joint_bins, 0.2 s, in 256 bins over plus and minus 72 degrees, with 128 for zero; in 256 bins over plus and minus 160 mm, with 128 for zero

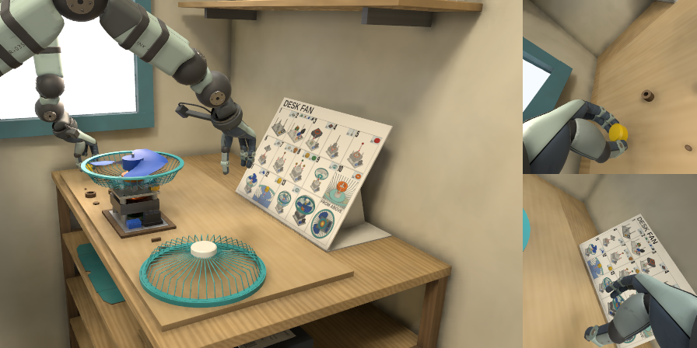R joints 134 23 11 87 1 -17 -40, 618 -240 163, 0 0 -100, 91 41 0, 59, tips 12 3 104, 20 75 105, 5 75 105, -8 34 55. L joints 134 -2 7 139 29 33 45, 403 250 55, 0 0 -100, -87 -49 0, 20, tips 13 -21 105, 20 -54 106, 5 -53 105, -8 -35 48. Torso joints 702. Base. Camera 119 -1154 469, 50 81 -30, 86 -52 4

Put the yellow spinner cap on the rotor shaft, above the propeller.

128 128 128 128 128 128 128 187 128 128 128 128 128 128 128 128 128 128 128 128 128 128 128 128 128 128 128 17 128 127 128 128 128 128 128 128 128 128 128 128 128 128 128 128
